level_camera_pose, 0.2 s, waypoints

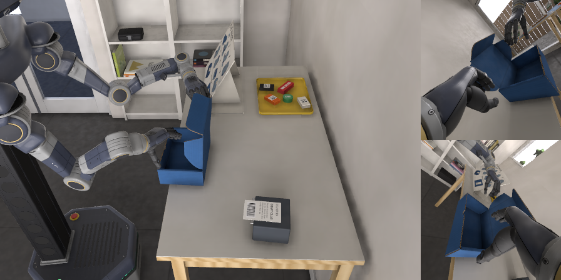R -191 822 915, 34 92 19, 38 -32 87, 96, tips 15 -12 123, 21 106 124, 4 106 125, -12 107 122, -28 104 102. L -87 845 1188, 25 82 -52, -25 57 78, 25, tips 15 -27 124, 21 -67 125, 4 -67 125, -13 -68 121, -27 -70 109. Base. Camera 1768, -3 65 76, 100 5 0
R452706479534592519538468587096t500500500i500500500m500500500r500500500l500500500 L478711547525582448475557578025t500500500i500500500m500500500r500500500l500500500 B500500500

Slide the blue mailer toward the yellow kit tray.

R455710485529595510531480593096i500499501m500500501 L485712552529574440468567567025r500499500
